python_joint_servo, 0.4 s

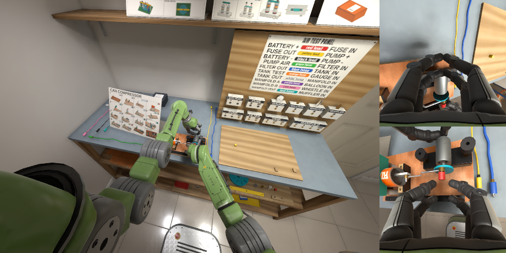R joints -36 -19 66 50 150 73 -70, 544 95 66, 55 22 -81, 3 -97 -24, 23, tips 18 -19 146, 18 20 147, -18 20 147, -18 -19 147. L joints 1 30 36 24 53 -97 119, 689 103 77, 18 -40 -90, 0 -91 41, 0, tips 18 7 146, 18 -6 146, -18 -6 144, -18 7 146. Torso joints 787. Base. Camera 112 19 772, 65 15 -74, 23 -97 0
right.servo_j([-0.633, -0.330, 1.153, 0.879, 2.614, 1.280, -1.222])
right.gripper.move(0.023)
right.move_thumb(0.018, -0.019, 0.146)
right.move_index(0.018, 0.020, 0.147)
right.move_middle(-0.018, 0.020, 0.147)
right.move_ring(-0.018, -0.019, 0.147)
left.servo_j([0.009, 0.530, 0.634, 0.427, 0.932, -1.685, 2.077])
left.gripper.move(0.000)
left.move_thumb(0.018, 0.007, 0.146)
left.move_index(0.018, -0.006, 0.146)
left.move_middle(-0.018, -0.006, 0.144)
left.move_ring(-0.018, 0.007, 0.146)
torso.move(0.787)
base.move(0.000, 0.000, 0.000)

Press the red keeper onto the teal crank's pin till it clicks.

right.servo_j([-0.619, -0.285, 1.134, 0.850, 2.625, 1.273, -1.235])
right.gripper.move(0.022)
right.move_index(0.018, 0.019, 0.147)
right.move_middle(-0.018, 0.019, 0.147)
left.servo_j([0.008, 0.518, 0.636, 0.429, 0.932, -1.686, 2.079])
left.move_thumb(0.018, 0.005, 0.145)
left.move_index(0.018, -0.002, 0.145)
left.move_middle(-0.018, -0.006, 0.145)
left.move_ring(-0.018, 0.003, 0.144)
